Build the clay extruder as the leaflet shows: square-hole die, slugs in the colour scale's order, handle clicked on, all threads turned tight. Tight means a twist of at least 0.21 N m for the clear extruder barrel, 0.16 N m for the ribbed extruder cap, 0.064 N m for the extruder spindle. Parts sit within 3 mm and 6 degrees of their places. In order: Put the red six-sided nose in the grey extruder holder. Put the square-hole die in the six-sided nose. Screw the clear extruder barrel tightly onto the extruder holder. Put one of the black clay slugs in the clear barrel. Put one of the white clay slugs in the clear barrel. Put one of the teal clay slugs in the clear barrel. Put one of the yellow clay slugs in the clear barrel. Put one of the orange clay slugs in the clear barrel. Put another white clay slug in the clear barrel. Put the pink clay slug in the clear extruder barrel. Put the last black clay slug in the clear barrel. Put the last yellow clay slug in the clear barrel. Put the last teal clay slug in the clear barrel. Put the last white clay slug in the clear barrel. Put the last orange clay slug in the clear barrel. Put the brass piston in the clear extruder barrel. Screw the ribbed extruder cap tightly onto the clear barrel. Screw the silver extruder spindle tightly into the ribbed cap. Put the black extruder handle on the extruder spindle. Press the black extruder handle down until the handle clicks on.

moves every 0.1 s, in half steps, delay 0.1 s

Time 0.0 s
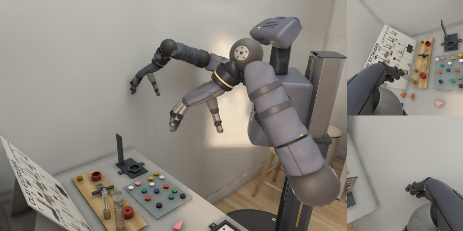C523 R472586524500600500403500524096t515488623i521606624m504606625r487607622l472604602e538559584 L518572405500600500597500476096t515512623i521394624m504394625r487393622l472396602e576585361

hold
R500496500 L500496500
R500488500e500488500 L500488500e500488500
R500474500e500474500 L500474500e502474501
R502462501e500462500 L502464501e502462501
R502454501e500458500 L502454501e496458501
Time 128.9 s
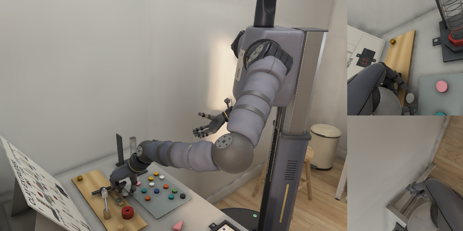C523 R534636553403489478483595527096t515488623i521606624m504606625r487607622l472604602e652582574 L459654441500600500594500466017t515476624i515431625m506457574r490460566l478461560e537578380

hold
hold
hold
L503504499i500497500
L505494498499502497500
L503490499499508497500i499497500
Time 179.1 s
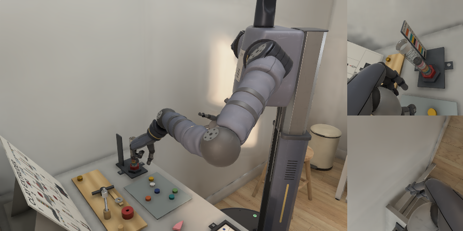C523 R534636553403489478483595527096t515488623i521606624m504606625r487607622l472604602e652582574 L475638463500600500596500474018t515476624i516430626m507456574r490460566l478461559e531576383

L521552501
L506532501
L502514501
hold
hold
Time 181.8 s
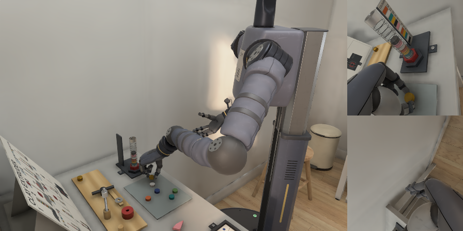C523 R534636553403489478483595527096t515488623i521606624m504606625r487607622l472604602e652582574 L481651464500600500596500474007t515469624i515439626m507456571r490460563l479460557e535582385

L496414503t500492498m500500497r500500497l500500498e482464487
L492406507e475462492
L481406515m500500497r500499497l500499498
L472410526
L460418536
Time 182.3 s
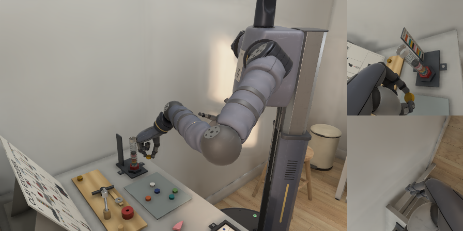C523 R534636553403489478483595527096t515488623i521606624m504606625r487607622l472604602e652582574 L478627466499600500596500474007t515469625i515439626m507456567r491459559l479460554e530574382

L451428545t501492498m500500498r499499499l500499498
L444446551
L441468554
L451492543e460500550
L472514526e480502528
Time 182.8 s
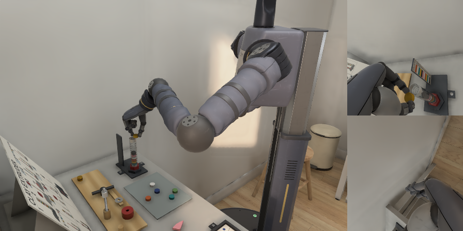C523 R534636553403489478483595527096t515488623i521606624m504606625r487607622l472604602e652582574 L464613479500600500596500473007t515469625i515439626m507456565r490458558l478458552e516572394

L489522510
L499520502
L501512498
L500506500
hold
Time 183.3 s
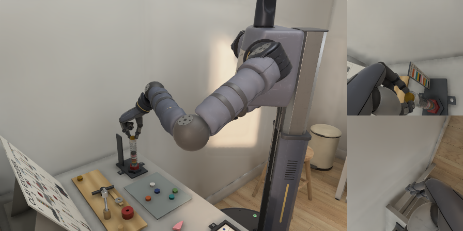C523 R534636553403489478483595527096t515488623i521606624m504606625r487607622l472604602e652582574 L462617481500600500596500473007t515469625i515439626m507456565r490458558l478458552e514574398

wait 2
Lt501496499i501504499
Lt499500500i500501500
Lt500501500i500498500
Lt500503500i499497500
Lt500504500i499496500
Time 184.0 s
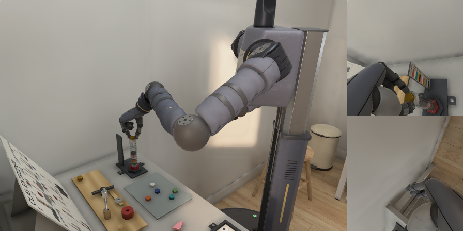C523 R534636553403489478483595527096t515488623i521606624m504606625r487607622l472604602e652582574 L462617481500600500596500474009t514471625i515438626m507456565r490458558l478458552e514574398

Lt500507500i499491500m500500502r500500502l500501501
Lt500505500i500491499m500499504r500501504l500502503
Li500494499m500500504l500501503
Lt501500500i500499500l501502503
L500488500i500501500m499501505r500500502l501501504
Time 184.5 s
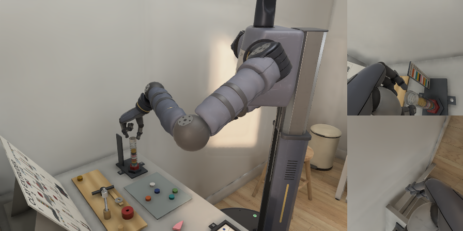C523 R534636553403489478483595527096t515488623i521606624m504606625r487607622l472604602e652582574 L462617481500600500596500474020t514477625i515429625m507455568r490459561l478460554e514574398

L500470500m499501505r500500502l501501504
L514474485r500500502l500499503
L538498458i500501500m500500502r500500502l500500502
L555524438r500500502
L563542428r500500502
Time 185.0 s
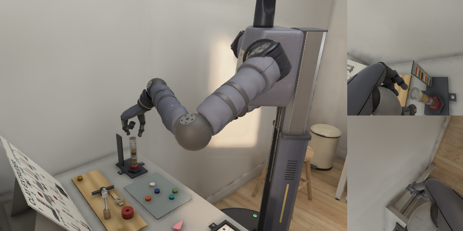C523 R534636554403489478483595527096t515488623i521606624m504606625r487607622l472604602e652582574 L465614477500600500596500474019t515477625i515429625m506457573r490459564l478461559e516572394

L565552425
L564554427
L566554428
L566554428
L564552427
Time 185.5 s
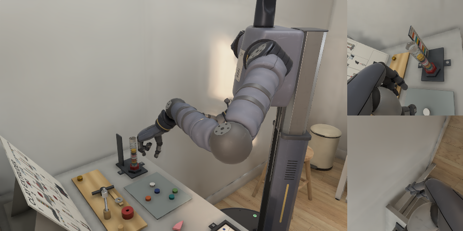C523 R534636553403489478483595527096t515488623i521606624m504606625r487607622l472604602e652582574 L483627457499600500596500474018t515477625i515430625m506457574r490459566l478461560e537569375

L564552427
L559558433
L552564443
L534560461
L516548481
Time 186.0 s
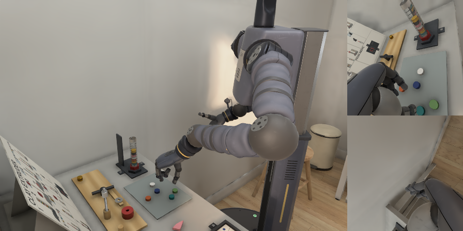C523 R534636553403489478483595527096t515488623i521606624m504606625r487607622l472604602e652582574 L499642439500600500596500473018t515477625i515430625m506457574r490459566l478461560e554560365

L504530495e496510505
L500514500e491504505
hold
hold
hold
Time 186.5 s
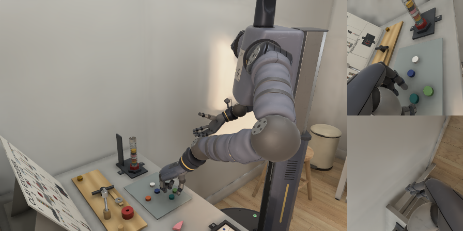C523 R534636553403489478483595527096t515488623i521606624m504606625r487607622l472604602e652582574 L501650436500600500596500474018t515477625i515430625m506457574r490459566l478461560e554561366

L499508502
L501516503
L501518503
L500516500
L500512500
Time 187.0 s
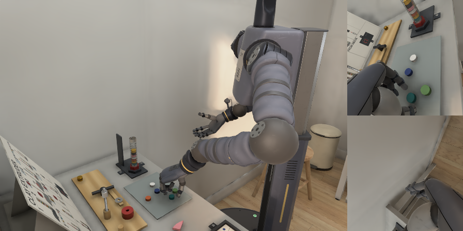C523 R534636553403489478483595527096t515488623i521606624m504606625r487607622l472604602e652582574 L501653437500600500596500474018t515477625i515430625m506457574r490459566l478461560e553563366

L500510500
hold
L500502500
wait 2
Lt500494500i500505500
hold
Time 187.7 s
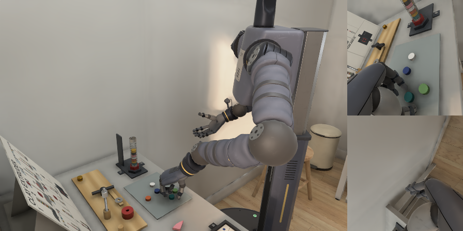C523 R534636553403489478483595527096t515488623i521606624m504606625r487607622l472604602e652582574 L501654437500600500596500474018t515477625i515430625m506457574r490459566l478461560e553564367

Lt500494500i500505500
Lt499494500i500506500
Li500505500
Lt500494500i501506500
Lt501496499i501504499
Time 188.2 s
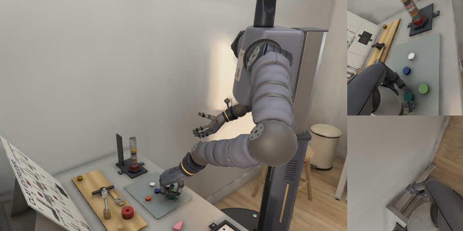C523 R534636553403489478483595527096t515488623i521606624m504606625r487607622l472604602e652582574 L501654437500600500596500474007t515469625i515436626m506457574r490459566l478461560e553564367

Lt501492497i501508497m500500498r500500498l501499498
L500490500m500500497r500500497
L500472500t501490497i501509497l501500497
L488452512i501509498m500500497r500500497l500500497
L471438533m500500497r500500497
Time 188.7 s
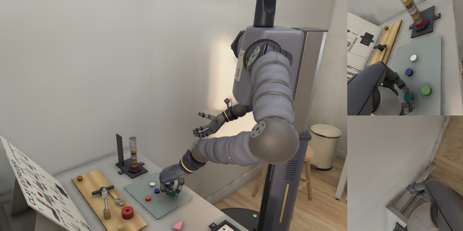C523 R534636553403489478483595527096t515488623i521606624m504606625r487607622l472604602e652582574 L501650437500600500596500474006t515468624i515438625m506457571r490459563l479461557e554563366

L454434553
L442434565m500500497r500500497l500499498
L437436570
L437438572m500500497r500499498l500499498
L437438572e425524550
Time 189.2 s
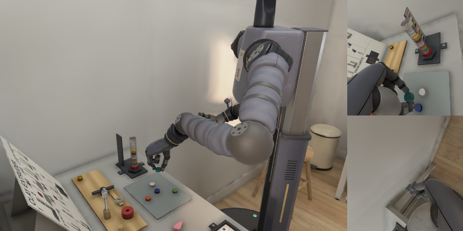C523 R534636553403489478483595527096t515488623i521606624m504606625r487607622l472604602e652582574 L487633452500600500596500474006t515468624i515438626m506456567r490459559l478460554e543567371

L437438572e422518556
L437438572m500499498r500499499l500499499e422514560
L437440572e424508565
L437444570
L441456567
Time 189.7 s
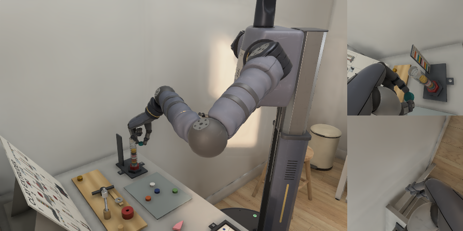C523 R534636553403489478483595527096t515488623i521606624m504606625r487607622l472604602e652582574 L470616472500600500596500473006t515468624i515438626m507455564r490458558l478458552e523571387

L455482552
L475512528
L492528507
L498524499
L501514498
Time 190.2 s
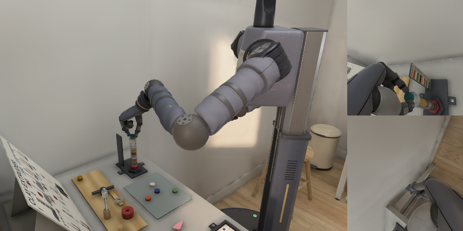C523 R534636553403489478483595527096t515488623i521606624m504606625r487607622l472604602e652582574 L462616481500600500596500473006t515468624i515438626m507455564r490458558l478458552e514573398

hold
hold
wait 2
Lt501495499i501505499
Lt499500500i500501500
Lt500502500i500499500
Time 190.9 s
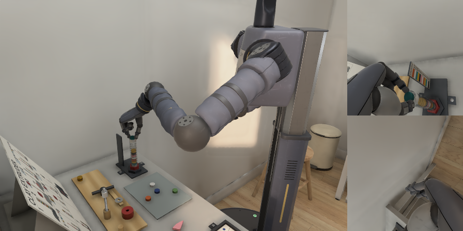C523 R534636553403489478483595527096t515488623i521606624m504606625r487607622l472604602e652582574 L462617481500600500596500474007t515468625i515438626m507455564r490458558l478458552e514574398

Lt500503500i500497500
Lt501503500i500496500
Lt500507500i499493500m500500502r500500502l500500501
Lt500506500m500502504r500500503l501502503
Lm500501503r500501504l500501503
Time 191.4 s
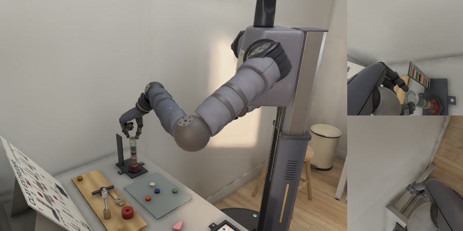C523 R534636553403489478483595527096t515488623i521606624m504606625r487607622l472604602e652582574 L462617481500600500596500474013t515473625i515433626m507455564r490458558l478458552e514574398

Lt500501500i500499500m500502505r500500504l501502505
Lm500502504
L500494500r500500502
L500484496m500500502r500500502l500500502
L500490482m500499502
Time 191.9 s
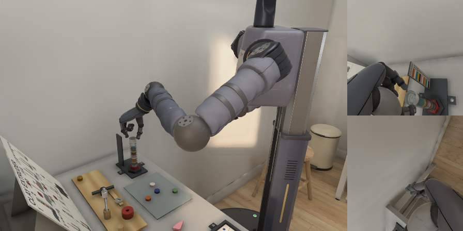C523 R534636553403489478483595527096t515488623i521606624m504606625r487607622l472604602e652582574 L462617481500600500596500474018t515477625i515429626m507459571r490458563l479461558e514574398

L500518458r500501501
L504544437r500501501
L506556427m500499501
L514562429m500499501r500501501e548494450
L530566437
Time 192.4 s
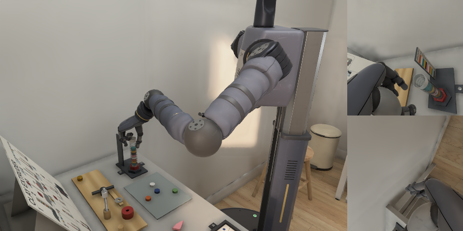C523 R534636553403489478483595527096t515488623i521606624m504606625r487607622l472604602e652582574 L462623469500600500596500474018t515476625i515429626m507458573r490459565l478461559e522573389

L547566449m499499501
L560564462
L567560472
L565556480m500500501
L549550486
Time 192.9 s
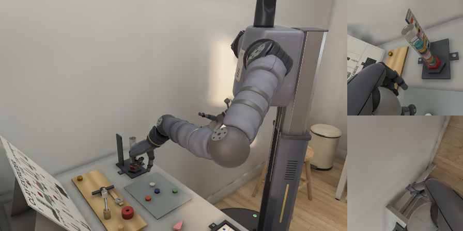C523 R534636553403489478483595527096t515488623i521606624m504606625r487607622l472604602e652582574 L475640456500600500596500474019t515476625i515429626m506457574r490460566l478461559e535574379

L526540492
L508528497
hold
L500502500
hold
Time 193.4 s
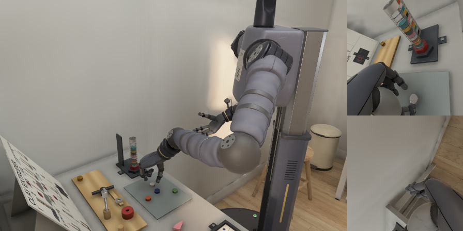C523 R534636553403489478483595527096t515488623i521606624m504606625r487607622l472604602e652582574 L482650454500600500596500474018t515476625i515429626m506457574r490460566l478461559e540577378

hold
L502508501
L504516502
L502518501
L500516500
L500514500
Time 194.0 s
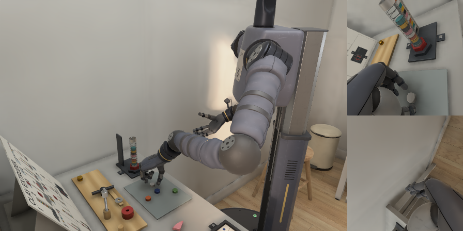C523 R534636553403489478483595527096t515488623i521606624m504606625r487607622l472604602e652582574 L483652454500600500596500474018t515476625i515429626m506457574r490460566l478461559e540578378

L500510500
L500506500
Le493496501
hold
Li500501499
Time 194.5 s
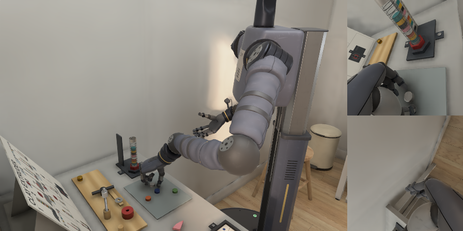C523 R534636553403489478483595527096t515488623i521606624m504606625r487607622l472604602e652582574 L483654454500600500596500474019t515476625i515429626m506457574r490460566l478461559e540579379

Lt500494499i500507499
Lt500494500
Lt500494500i500505500
Lt500496500i500504500
Lt500496500i500504500
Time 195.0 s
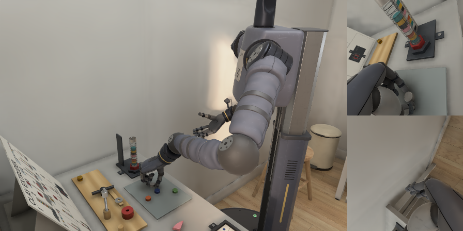C523 R534636553403489478483595527096t515488623i521606624m504606625r487607622l472604602e652582574 L483654454500600500596500474010t515471625i515435625m506457574r490460566l478461559e540578379

Lt500495500i500505500
Lt500498499i500502499
Lt501494498i501505498m500500498r500500499l501500499
L500498500t501493498i501507498m500500497r500500497l501500497
L500482500
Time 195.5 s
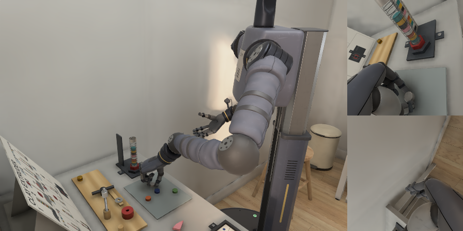C523 R534636553403489478483595527096t515488623i521606624m504606625r487607622l472604602e652582574 L483654454500600500596500474007t515469624i515437625m506457574r490460566l479461559e540578379

L500460500t501493498m500500497r500500497
L499432502m500500497r500500497l500500498
L496410505m500500497l500500498
L489402514m500500497r500500497l500500498
L477404529m500500497l500499498
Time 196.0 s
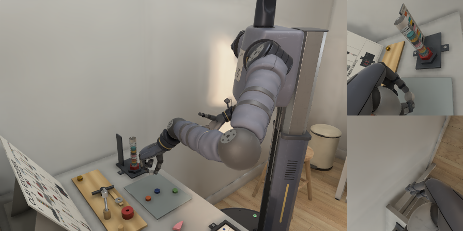C523 R534636553403488478483595527096t515488623i521606624m504606625r487607622l472604602e652582574 L482638455499600500596500474006t515468624i515438625m506456569r490460561l479460555e539573376

L463416549
L451428565m500500497r500499498l500499498e430502548
L444436571
L443440572
L446454570m500499499r499498499
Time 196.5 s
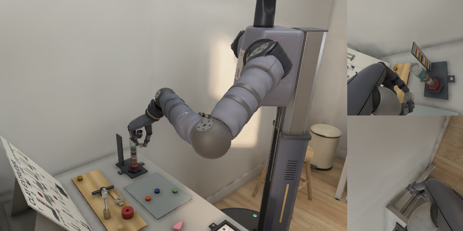C523 R534636553403489478483595527096t515488623i521606624m504606625r487607622l472604602e652582574 L470617470500600500596500473006t515468624i515438625m506456565r491460558l478459552e525571385

L452470563
L469500541500498500500
L488524516
L499528502
L501518498
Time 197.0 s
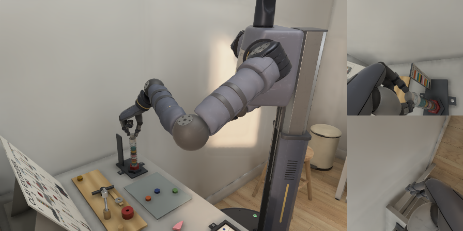C523 R534636554403489478483595527096t515488623i521606624m504606625r487607622l472604602e652582574 L462616481500600499597499474007t515468624i515438625m506455564r490458557l478459552e514574399

hold
L500504500
hold
hold
Lt501495499i501505499
L500500500500502500500t500498500i500502500
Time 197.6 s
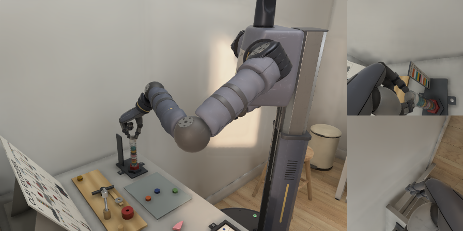C523 R534636553403489478483595527096t515488623i521606624m504606625r487607622l472604602e652582574 L462617481500600500597500474007t515468624i515438625m506455564r490458557l478459552e514575399

Lt500501500i500499500
L500500500500500500500t500502500i500498500
Lt500503500i500497500
Lt500504500i500496500
Lt500506500i500495500m500500502r500501504l500501503
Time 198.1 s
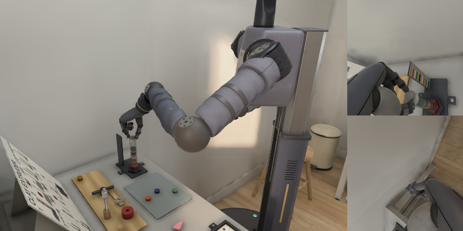C523 R534636553403489478483595527096t515488623i521606624m504606625r487607622l472604602e652582574 L462617481500600500596500474010t515470624i515435626m506455564r490458557l478459552e514575398

Lm500503505l500501504
Lm500502505l500501503
L500498500m500500507r500500502l500500502
L500486500m500499505r500500502l501500502
L501472498m500500502
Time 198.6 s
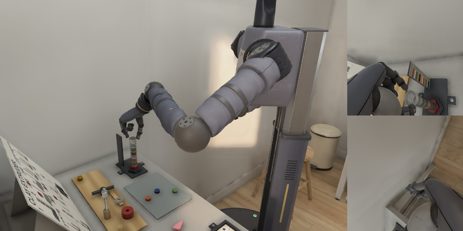C523 R534636553403489478483595527096t515488623i521606624m504606625r487607622l472604602e652582574 L462617481500600500596500474017t515476624i515430626m506457570r490459561l478460556e514575399

L507480481m500500502r500500502
L516500459r500500502l500500502
L525526439r500500502e541488442
L529548425
L530558424r500501501
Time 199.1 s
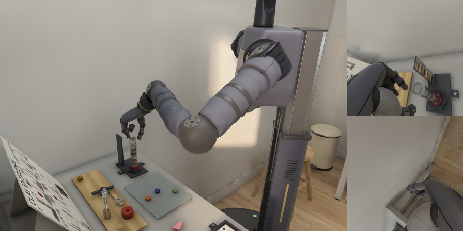C523 R534636554403489478483595527096t515488623i521606624m504606625r487607622l472604602e652582574 L465616473500600500596500474018t515476624i515430626m507457574r490459565l478460559e519572391

L530560424r500501501
L532560424
L532558424l501501500
L530558424
L529560425
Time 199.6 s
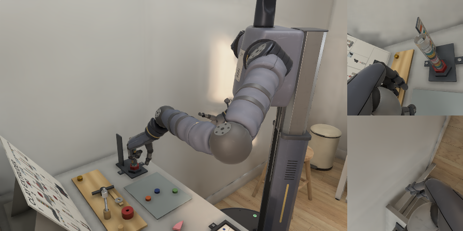C523 R534636553403489478483595527096t515488623i521606624m504606625r487607622l472604602e652582574 L473632452500600500596500474018t515476624i515430626m506457574r490460566l478461559e536569376

L527558431
L525554439
L518544458
L510536480
L501522494
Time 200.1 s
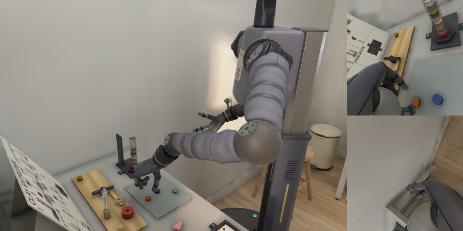C523 R534636553403489478483595527096t515488623i521606624m504606625r487607622l472604602e652582574 L480646435500600500596500474018t515476624i515430626m506457574r490460566l479461559e547565369

hold
L500500500
hold
L500500500
L499506502
L499516502
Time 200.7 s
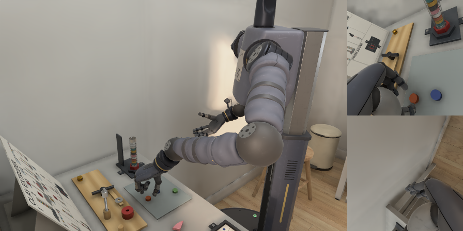C523 R534636553403489478483595527096t515488623i521606624m504606625r487607622l472604602e652582574 L480649435500600500597500474018t515476624i515430626m506457574r490460566l479461559e548566369

L501518503
L502516501
L500514500
L498512499
hold
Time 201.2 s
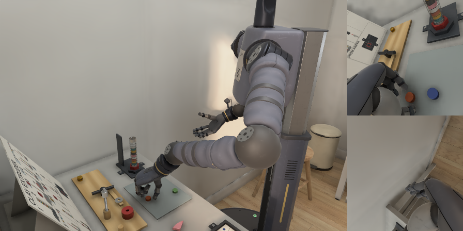C523 R534636553403489478483595527096t515488623i521606624m504606625r487607622l472604602e652582574 L480653435500600500597500474018t515476624i515430626m506457574r490460566l479461559e547569370

L500502500
hold
hold
Lt500498500i499504500
Lt500495500i499506500
Li500507500
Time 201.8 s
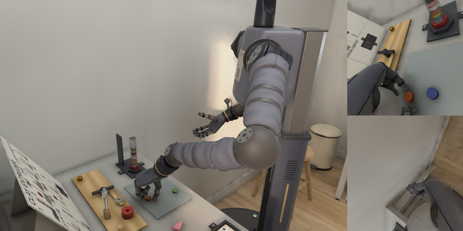C523 R534636553403489478483595527096t515488623i521606624m504606625r487607622l472604602e652582574 L480654435500600500597500474016t515476624i515432626m507457574r490460566l479461559e547569371

Lt500495500i501507500
Lt500496500i501507500
Lt500496500i501507500
Lt500498499i500504498
Lt501494498i501508497m500500498r500500498l500499498
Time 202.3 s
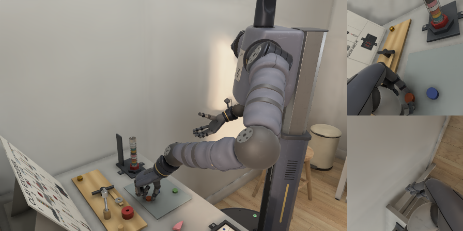C523 R534636553403489478483595527096t515488623i521606624m504606625r487607622l472604602e652582574 L480654435500600500597500474008t515471625i516439627m507457574r490460566l479461559e547569371

Lt501492498m500500497r500500497l501500497
L500488500t501491498i501507498e495488497
L500470504m500500497r500500497l501500497
L491454524m500500497r500500497
L479446548m500500497l500500498
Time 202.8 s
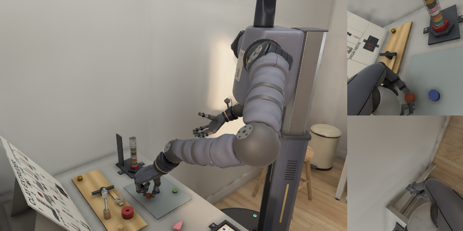C523 R534636553403489478483595527096t515488623i521606624m504606625r487607622l472604602e652582574 L480650436500600500597500474007t515471624i516440625m507456571r490460562l479461556e547567370

L473440565m500500497r500500497l500499498
L472436571
L471432573m500500497r500499498
L472432573m500500497l500499499
L472434573
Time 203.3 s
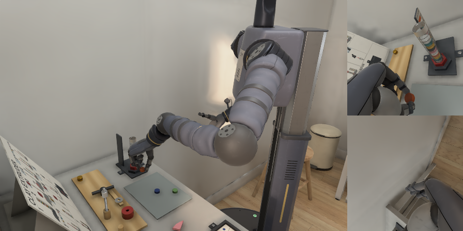C523 R534636553403489478483595527096t515488623i521606624m504606625r487607622l472604602e652582574 L473633453500600500597500474007t515471624i516440625m507456566r490460559l479460553e537570376

L471434575e436506549
L469432574m500499499r500499499
L470434572
L473446569
L475464566
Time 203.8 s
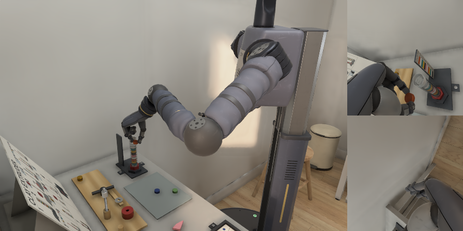C523 R534636553403489478483595527096t515488623i521606624m504606625r487607622l472604602e652582574 L465615473500600500597500474008t515471624i516440625m507455564r490459558l479459553e520572390

L483492545
L491518518
L499526502
L501520498
L500510500
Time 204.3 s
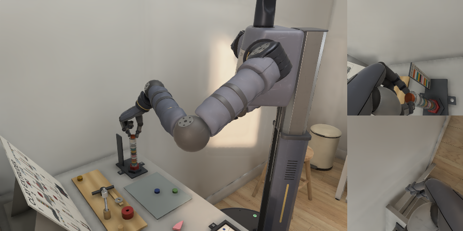C523 R534636553403489478483595527096t515488623i521606624m504606625r487607622l472604602e652582574 L462616481500600500596500474008t515471624i516440625m507455564r490459558l479459553e514575399

hold
hold
hold
L501502498
L498502499
